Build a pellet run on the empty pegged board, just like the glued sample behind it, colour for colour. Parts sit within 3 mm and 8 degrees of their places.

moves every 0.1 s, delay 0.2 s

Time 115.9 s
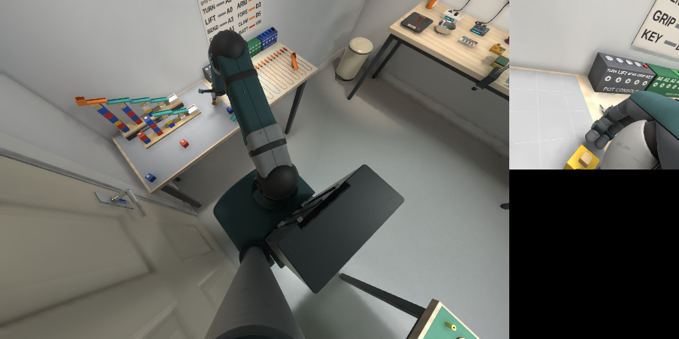C568 R444694435469595499497500600034t515524624i521571625m504574625e487575357

R499502500501489491500t500501500i500499500m499500500
R498500500501489491500t501508498i500495499m500497499
R498501500501491493500t501513497i500492498m500496499
R499501500501495496500t501509498i500494499m500497499
Rt500505499i500495499m500498500
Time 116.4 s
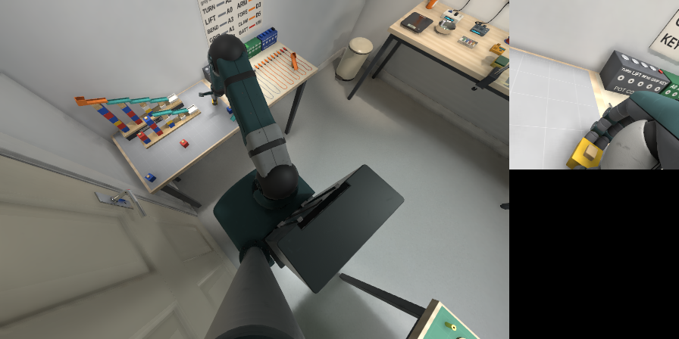C568 R444696435482598497482500598027t515528623i521569625m504570624e486577358

Rt500502500i500497500m500500501
Rt500503499i500495499m500499500
Rt501510498i500491498m500497499
Rt502515496i499488497m500495498
R500500500
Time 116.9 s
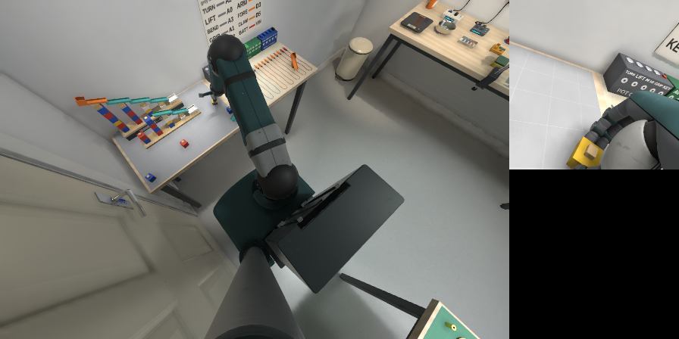C568 R444697435483598497480500598027t515528623i521569625m504570625e485577358

Rt502516496i499487497m500495499
hold
hold
R500491500
R499480499
R497467497500499500500
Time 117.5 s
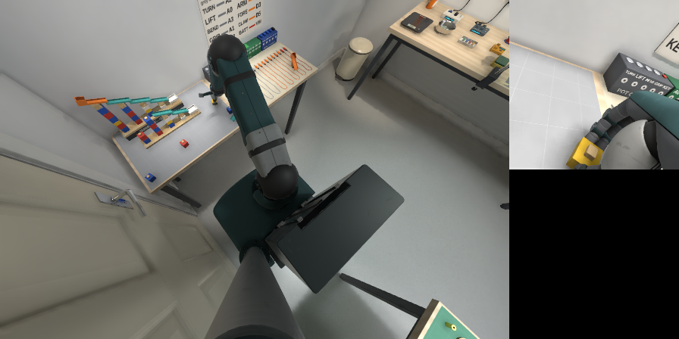C568 R444696435483598497480500598025t515528624i521568625m504569625e486576357

R493458494500498500500
R486453487500497500500
R478453480499495500500
R469457474499494500500
R464464470499493500500
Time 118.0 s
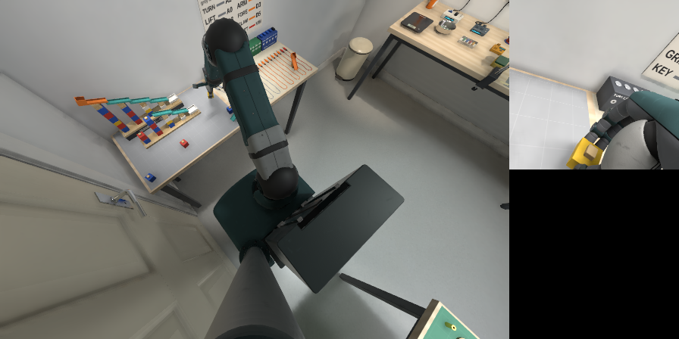C568 R439676430482598497477499597025t515528624i521568625m504569625e486561348

R459471466499492501500
R456476464499492501500
R455482463499491501500
R453486463499491500500
R452489462498491501500
